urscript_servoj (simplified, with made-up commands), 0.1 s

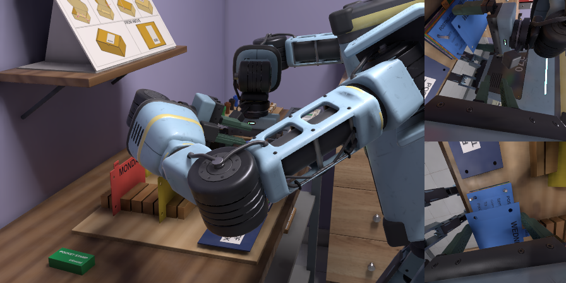R joints 100 14 -92 115 81 -89 11, 336 4 943, 0 0 -100, 100 0 0, 104. L joints 74 46 -58 103 140 -92 2, 331 130 1055, -70 -64 -32, -33 -11 94, 22. Torso joints 468. Base. Camera 73 1080 1357, 31 -90 -31, -95 -32 0
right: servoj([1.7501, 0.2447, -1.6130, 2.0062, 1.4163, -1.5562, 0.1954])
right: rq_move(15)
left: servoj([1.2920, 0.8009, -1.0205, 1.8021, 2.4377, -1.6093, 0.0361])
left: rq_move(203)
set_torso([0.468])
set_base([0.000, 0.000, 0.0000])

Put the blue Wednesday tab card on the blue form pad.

right: servoj([1.7500, 0.2324, -1.6124, 1.9965, 1.4171, -1.5576, 0.1977])
right: rq_move(37)
